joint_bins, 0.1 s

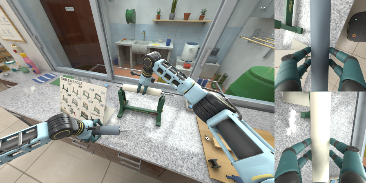R joints 80 12 -61 65 67 -93 60, 610 -36 248, 20 18 -96, 96 -25 15, 41, tips 19 -28 131, 19 29 131, -19 29 131, -19 -28 131. L joints 20 79 -37 139 58 -63 55, 398 225 121, 37 -21 -90, -92 0 -38, 41, tips 18 28 131, 19 -29 131, -19 -29 131, -19 28 131. Torso joints 839. Base. Camera 142 1 628, 76 -1 -65, -2 -100 0

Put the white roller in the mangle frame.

124 129 127 129 126 131 128 58 128 128 128 128 128 128 128 128 128 128 128 128 128 128 128 128 128 128 128 59 128 128 128 128 128 128 128 128 128 128 128 128 128 128 128 128
